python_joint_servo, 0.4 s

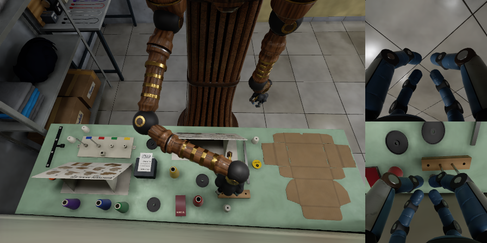R joints 18 64 -85 87 64 -94 22, 671 43 981, -1 0 -100, 71 71 -1, 21, tips 0 -20 179, 20 0 179, 0 20 179, -20 0 179. L joints 92 -1 49 50 0 -50 -51, -178 442 425, 0 0 -100, 0 -100 0, 30, tips 0 24 178, 25 0 179, 0 -25 179, -25 0 179. Torso joints 475. Base. Camera 845 -108 1975, -46 -7 -89, -6 100 -5
right.servo_j([0.306, 1.114, -1.476, 1.516, 1.115, -1.639, 0.389])
right.gripper.move(0.021)
right.move_thumb(0.000, -0.020, 0.179)
right.move_index(0.020, 0.000, 0.179)
right.move_middle(0.000, 0.020, 0.179)
right.move_ring(-0.020, 0.000, 0.179)
left.servo_j([1.599, -0.010, 0.863, 0.878, 0.008, -0.872, -0.896])
left.gripper.move(0.030)
left.move_thumb(0.000, 0.024, 0.178)
left.move_index(0.025, 0.000, 0.179)
left.move_middle(0.000, -0.025, 0.179)
left.move_ring(-0.025, 0.000, 0.179)
torso.move(0.475)
base.move(0.000, 0.000, 0.000)

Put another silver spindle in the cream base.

right.servo_j([0.178, 1.143, -1.448, 1.386, 1.125, -1.601, 0.387])
right.move_index(0.021, 0.000, 0.178)
right.move_middle(0.000, 0.021, 0.179)
right.move_ring(-0.020, 0.000, 0.178)
left.servo_j([1.599, -0.011, 0.863, 0.879, 0.011, -0.873, -0.899])
left.move_thumb(0.000, 0.025, 0.178)
